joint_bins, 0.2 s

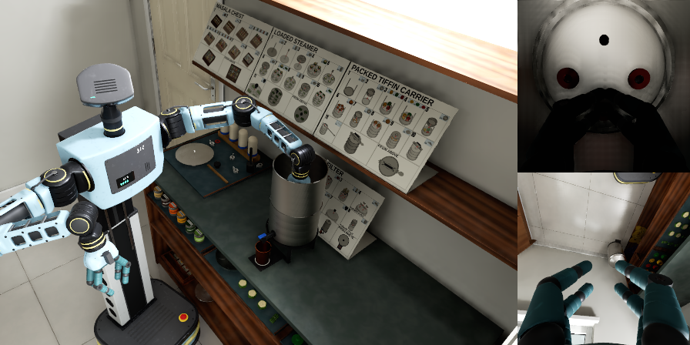R joints 86 90 -68 137 -89 91 137, 383 -309 357, 29 0 -96, 0 100 0, 30, tips 18 -23 131, 19 23 131, -19 23 131, -19 -24 131. L joints 106 49 -115 69 -77 84 45, 559 374 278, -2 4 -100, 88 47 0, 0, tips 18 8 130, 19 -5 130, -19 -14 130, -19 14 130. Torso joints 841. Base. Camera 1083 -660 1317, -44 65 -62, 81 59 5

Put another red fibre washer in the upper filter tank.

128 128 128 128 128 128 128 69 128 128 128 128 128 128 128 128 128 128 128 128 127 128 128 128 128 127 128 0 128 128 128 128 128 128 128 128 128 128 128 128 128 128 128 128
